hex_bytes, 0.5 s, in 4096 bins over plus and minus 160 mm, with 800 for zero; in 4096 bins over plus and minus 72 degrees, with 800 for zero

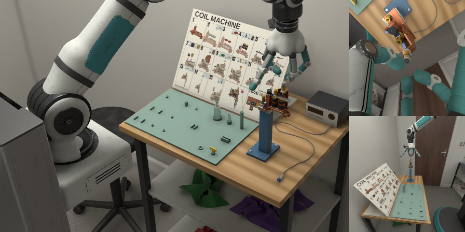R 251 863 1339, 1 100 -1, 77 -1 -64, 21, tips 0 -19 132, 110 -36 132, 11 16 133, -10 15 132, -107 -35 135. Base. Camera 1162, -4 59 81, 100 6 0

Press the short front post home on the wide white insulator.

8067FE7EC8067FE800D788007CA83380F7F87F181F8268277CE8318347F18017FB800800800
